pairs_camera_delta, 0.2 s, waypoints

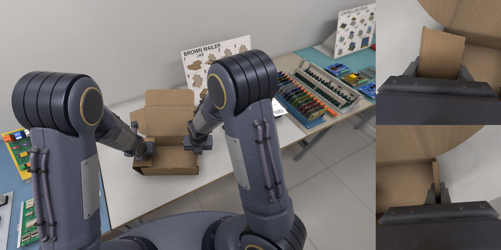R 39 118 794, -1 50 86, 100 -1 1, 9. L -183 123 789, 1 29 96, 100 -9 2, 76. Base. Head -10 52. Camera 1544, 0 -62 -79

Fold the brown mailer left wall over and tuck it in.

R: position x=-4 y=-2 z=+1 rotation rx=+0.2 ry=-0.7 rz=-1.2 grip=-3 | L: position x=+3 y=-14 z=-3 rotation rx=-10.5 ry=+4.1 rz=+1.8 grip=+34 | base forward=+0 left=+0 turn_left=+0.0 | head pan=-0.1 tilt=+0.0
